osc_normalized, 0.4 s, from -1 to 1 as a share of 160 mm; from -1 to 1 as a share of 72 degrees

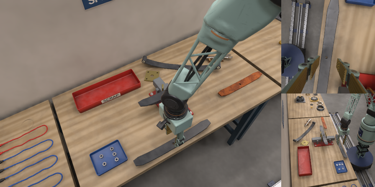R 549 274 72, 1 -1 -100, 100 -1 1, 62. Base. Camera 224 538 960, 57 -23 -79, -48 -87 -9

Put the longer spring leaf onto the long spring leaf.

[-0.027, 0.017, -0.039, 0.000, 0.000, 0.000, 0.30, 0.000, 0.000, 0.000]
